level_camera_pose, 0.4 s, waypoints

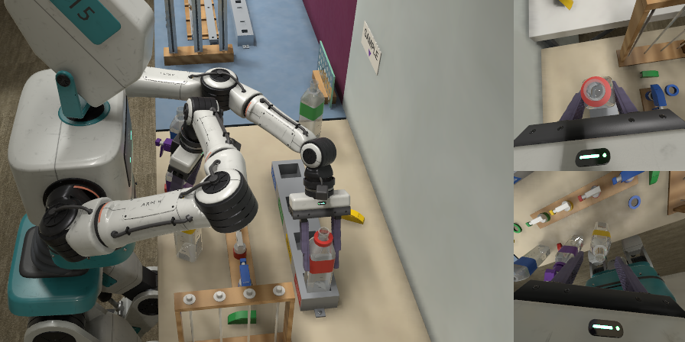R -156 1016 1010, -23 97 9, -38 0 -93, 76. L 167 1108 874, 6 88 -48, -99 0 -13, 55. Base. Camera 1241, 1 68 73, 100 -2 0
R461754503477597509462500407076 L542777468506588452401500487055 B500500500

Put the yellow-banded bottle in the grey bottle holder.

R461780503477597509462500407076 L542777468506588453401500487071
